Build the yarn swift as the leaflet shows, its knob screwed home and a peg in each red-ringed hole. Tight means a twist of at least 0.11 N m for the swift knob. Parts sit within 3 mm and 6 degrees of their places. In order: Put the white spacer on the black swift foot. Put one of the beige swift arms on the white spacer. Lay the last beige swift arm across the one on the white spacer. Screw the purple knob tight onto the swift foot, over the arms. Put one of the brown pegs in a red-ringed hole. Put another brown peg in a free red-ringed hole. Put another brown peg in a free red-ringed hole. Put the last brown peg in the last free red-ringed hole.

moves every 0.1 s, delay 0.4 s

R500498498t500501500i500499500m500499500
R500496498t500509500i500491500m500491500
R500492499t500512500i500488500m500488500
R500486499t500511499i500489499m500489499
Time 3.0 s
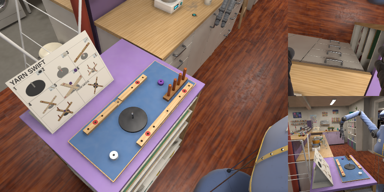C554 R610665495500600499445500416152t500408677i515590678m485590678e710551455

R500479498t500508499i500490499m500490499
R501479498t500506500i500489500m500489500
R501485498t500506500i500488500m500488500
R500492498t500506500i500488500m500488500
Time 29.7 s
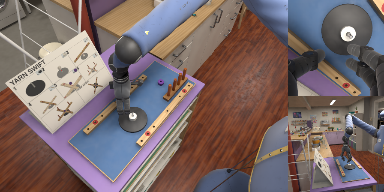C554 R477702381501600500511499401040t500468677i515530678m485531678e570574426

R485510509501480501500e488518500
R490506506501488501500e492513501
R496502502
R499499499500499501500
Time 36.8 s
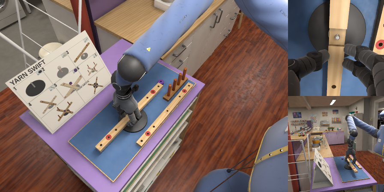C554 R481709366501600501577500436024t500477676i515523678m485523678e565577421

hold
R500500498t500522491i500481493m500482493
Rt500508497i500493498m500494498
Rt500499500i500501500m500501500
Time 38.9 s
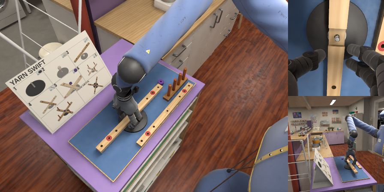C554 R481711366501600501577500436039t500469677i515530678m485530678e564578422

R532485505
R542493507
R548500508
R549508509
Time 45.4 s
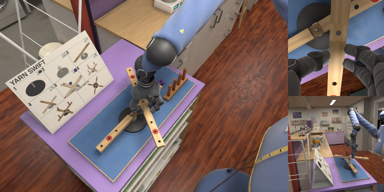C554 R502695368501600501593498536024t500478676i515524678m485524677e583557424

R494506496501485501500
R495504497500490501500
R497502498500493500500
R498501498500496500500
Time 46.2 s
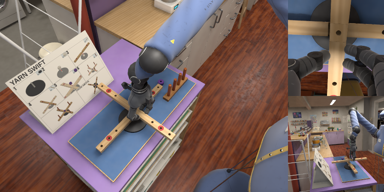C554 R496701367501600501564498577024t500478676i515524678m485524677e578556416

hold
R500500498
R499501497501500500500
R499501496
R500501496
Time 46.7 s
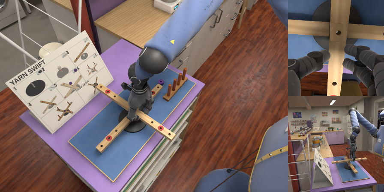C554 R496701367500600501563499578024t500478676i515524678m485524677e578556416

R500502498
R500504499
R501505499
R501505499
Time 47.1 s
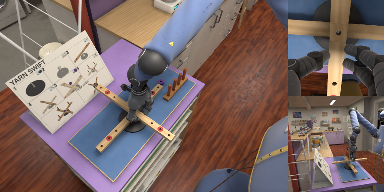C554 R495702366501600502563498578024t500478676i515524678m485524677e577557415

R501505498
R501505498499500501500
R501505499498500502500
R501505499496500503500
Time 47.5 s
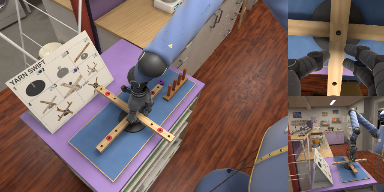C554 R495705366501600501563498578024t500478676i515524678m485524677e576558415

R501504499
R501502499
R501500499
R501500499
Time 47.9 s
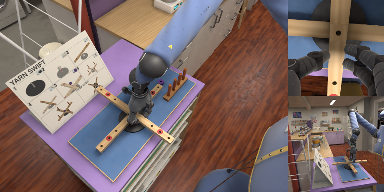C554 R495707366499600499563501578024t500478676i515524678m485524678e575560417

R501500499501500499500
R500501499503500498500
R500502498503500498500
R499503497503500498500
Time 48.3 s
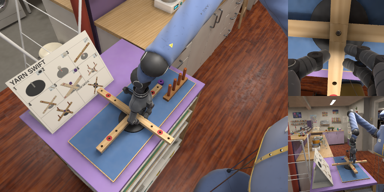C554 R495709366498600497563504578024t500478676i515524678m485524678e576562421

R499504498e492502489
R500503498
R500501499
hold
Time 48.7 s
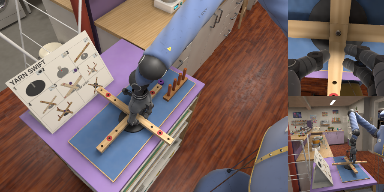C554 R495710366500600501563499578024t500478676i515524677m485524678e574562417

hold
Rt500521492i500481493m500482494
Rt500507497i500493498m500494498
Rt500499500i500501500m500501500
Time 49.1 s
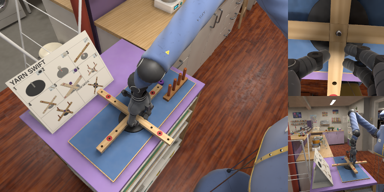C554 R495711366501600502563498578024t500478676i515524678m485524678e572562415

Rt500498500i500502500m500502500
Rt500498500i500503500m500503500
Rt500497500i500504500m500504500
Rt500494500i500505500m500505500
Ri500503500m500503500
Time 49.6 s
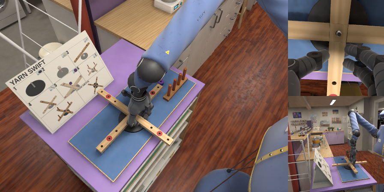C554 R495711366501600502563498578026t500476676i515525678m485524678e572562415

Ri500501500
hold
hold
hold
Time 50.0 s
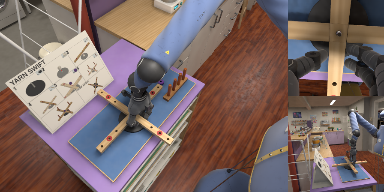C554 R495711366501600502563498578035t500472676i515529678m485529678e572562415

R501492499t500496500i500503500m500504500
R501485499
R502478502i500503500m500503500
R504476507
R510482521500502500500
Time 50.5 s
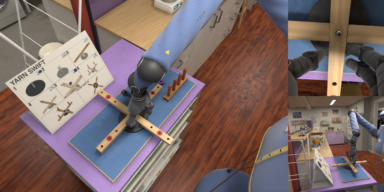C554 R495711366501600502563498578039t500469676i515530678m485530678e572562415

R516490534500503499500
R520496544500505499500
R521499548500507500500e525510544
R522499549500507500500e527516550
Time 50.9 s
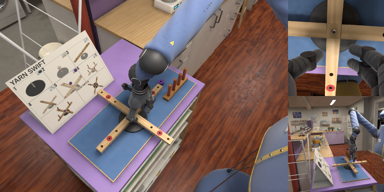C554 R497702369500600502563498578046t500465676i515533678m485534678e577557416

R522499549500508500500e527521551
R522499548500508500500e529520547
R522500548500508500500e530523546
R522500548501508500500e530521540
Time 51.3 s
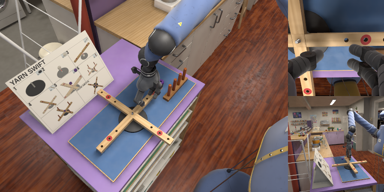C554 R506701389501600501570499572047t500465676i515534678m485534678e589557431

R521503547501508500500e529523537
R519511541501506499500e523529535
R515518533501504499500
R508519518501503500500
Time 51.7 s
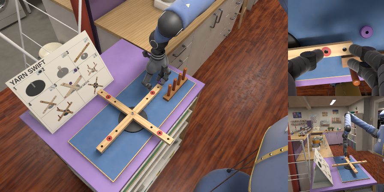C554 R516701411500600500578500563047t500465676i515534678m485534678e603565453

R503514505501502500500
R501507500
hold
hold
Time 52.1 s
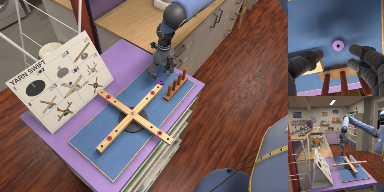C554 R523707429500600500583500556047t500465676i515534678m485534678e615576468

hold
R500503498
R498508497
R498514497
R498518498
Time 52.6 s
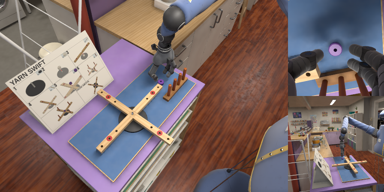C554 R523710429500600500584500555047t500465676i515534678m485534678e615578469

R499516498
R500510498e498515507
R501503498
hold
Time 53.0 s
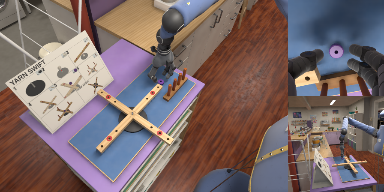C554 R523714429500600500584499555047t500465676i515534678m485534678e613581470

R500499499
Rt500504500i500496500m500496500
Ri500495500m500495500
Rt500504500i500495500
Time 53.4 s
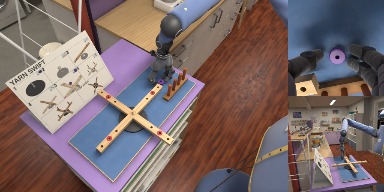C554 R523719429500600500584500555047t500465676i515534678m485534678e611585471

Rt500504500i500495500m500495500
Rt500504500i500495500m500495500
Rt500504500i500495500m500495500
Rt500504500i500495500m500495500
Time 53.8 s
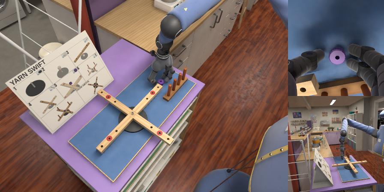C554 R523719429500600500584500555041t500468676i515531678m485531678e611586471

Rt500504500i500495500m500495500
Rt500499500i500495500m500501500
Ri500495500m500501500
Ri500495500
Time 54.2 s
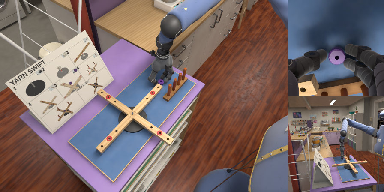C554 R523719429500600500584500555031t500472676i515525678m485525678e611586471

Rt500503499i500498499m500497499
Rt500507498i500497498m500494498
Rt500508498i500497498
R501498499i500496498
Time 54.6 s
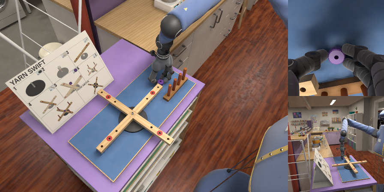C554 R523719429500600500584500555027t500473676i515520678m485525678e611586471

R501494499t500508498i500494498m500494498
R500488498t500509497i500493498m500492498
R500480498
R500474498
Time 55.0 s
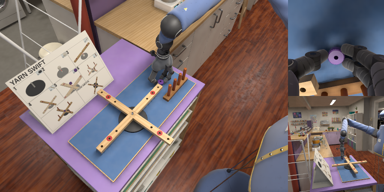C554 R523719429500600500584500555025t500474676i515518678m485523678e611586471

R500477499
R500485499
R500493499
R500497499
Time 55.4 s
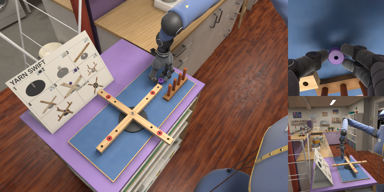C554 R523715429500600500584500555023t500475676i515518677m485523678e613583471

hold
hold
R500493498500498500500
R499486496500496500500
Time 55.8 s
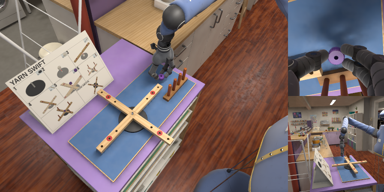C554 R523708429500600500584500555023t500475676i515518677m485523678e615580470

R494480489500492500500
R489477481500486500500e491484485
R482480470500480500500
R477486461500475500500t500510497m500492498
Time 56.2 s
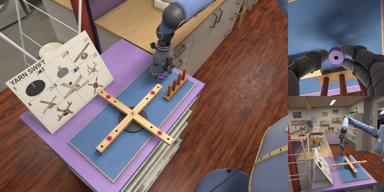C554 R522706429500600500582500557023t500475676i515518677m485523678e615579470

R474494458500471500500t500511496i500493497m500490497
R473498458500469500500t500513496i500492497m500489497e466492470
R474499457500467500500i500491497m500489496
R474498456500466501500t500514495
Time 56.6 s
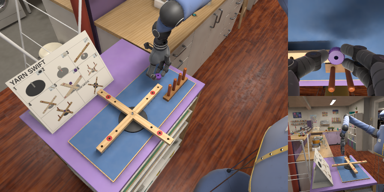C554 R516698419500600500566500575023t500475676i515518677m485523678e611573463

R474499457500467501500
R474499458500469500500
R475499459500473500500
R478500463500478501500e477498470
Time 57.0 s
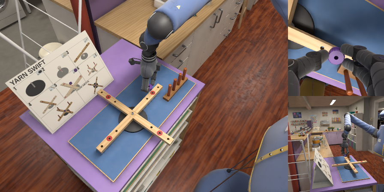C554 R504697400501600500522500598023t500475676i515517677m485523678e596568449

R483501470499484501500e482500476
R487502478499489501500
R491503486500494501500t500511496i500493498m500490497
R495504490500496501500t500509498i500495499m500492498
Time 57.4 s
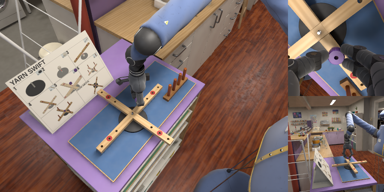C554 R492698383501600501477499597023t500475676i515517677m485523678e582566433

R497503494
R499502497t500509497
R500500498500500500500i500494498
R501499498
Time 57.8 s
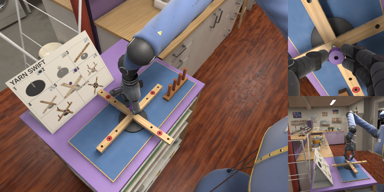C554 R487699374500600500462500593023t500475676i515518677m485523678e575566424

hold
hold
R501500498
R501502497
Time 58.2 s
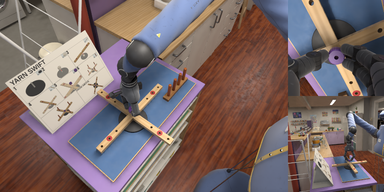C554 R486700373500600500461500592023t500475676i515518678m485523678e574567424

R501502497
R501502498
R501503498
R500503498
R500503499
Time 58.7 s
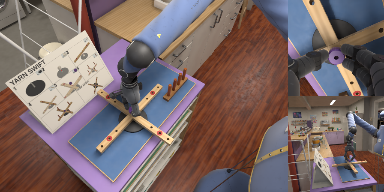C554 R486701373500600500461500592023t500475676i515518678m485523678e574567424

R500503499
R501503499
R501503499
R500502499
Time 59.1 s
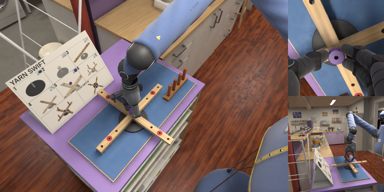C554 R486703373500600500461500592023t500475676i515518678m485523678e573568424

R501502499t500511497i500493498m500490497
Rt500512496i500492497m500489496
Rt500514495i500491497m500488496
hold
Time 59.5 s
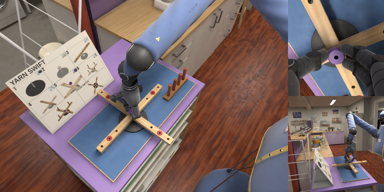C554 R486705373500600500461500592023t500475676i515518678m485523678e572569424

hold
R501501499500520500500
R501501500500541500500
R501501500500548500500t500512496i500492497
R501501500500549500500
R501501500500550499500e495519512
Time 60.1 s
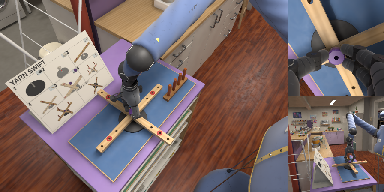C554 R486705373500600500465500594022t500475676i515518678m485523678e572569424

R501501500500550499500
R501501499500549500500
R502501499500549500500
R502501499500549500500e496518508
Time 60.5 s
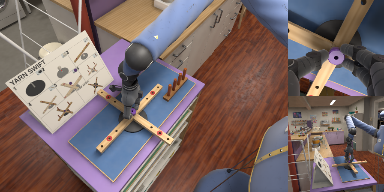C554 R486705373500600500537500593023t500475676i515517677m485523678e571577431

R501501499500549499500
R501500498500549499500
R501501498500549500500e496518508
R501501498500548500500
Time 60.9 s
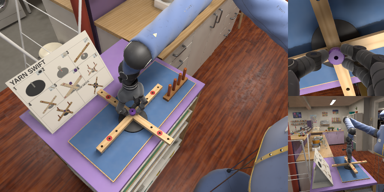C554 R486705374500600500591500542023t500475676i515517677m485523677e570584436

R501500498500548500500
R501501498500547500500e496516505
R501501498500547499500
R500500498500547499500
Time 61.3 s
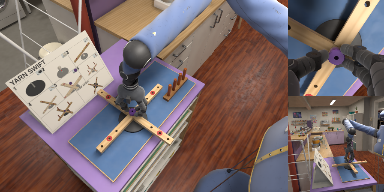C554 R487705374500600500595500469023t500475676i515517677m485523678e569591440

R500500498500547500500e497514504
R500500498500547500500
R500500498500545500500e500499499
R499500498500544500500e501494498
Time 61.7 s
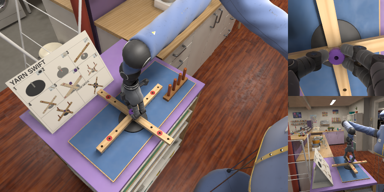C554 R487705373500600500551500414023t500475676i515517677m485523678e568597442

R499500498500543500500
R499500498499543500500e498511503
R499500499499544500500e501497499
R499500499500545500500e500496498
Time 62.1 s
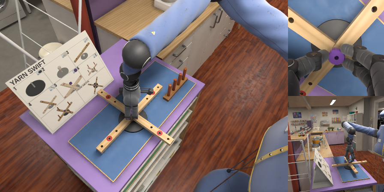C554 R488705373500600501484501401023t500475676i515518677m485523678e568600443

R499500499500546500500
R499500499500545500500e498510503
R499500499500544500500e501495498
R499500500500535500500e501494498
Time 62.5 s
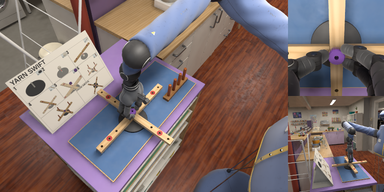C554 R487705373500600500426500433023t500475676i515518677m485523678e568599443

R500499500500518500500
hold
R500500500
Ri500493498
